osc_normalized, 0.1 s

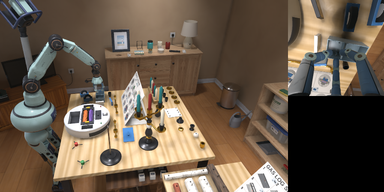R 476 114 104, -1 0 -100, 33 94 -1, 21, tips 0 -19 146, 17 9 147, -16 10 147. Base. Camera 557 -1543 1080, 17 83 -53, 98 -19 2

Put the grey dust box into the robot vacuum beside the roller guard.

[0.016, 0.054, -0.026, -0.002, 0.002, 0.139, 0.70, 0.000, 0.000, 0.000, 0.000, 0.000, 0.000, 0.000, 0.000, 0.000, 0.000, 0.000, 0.000]
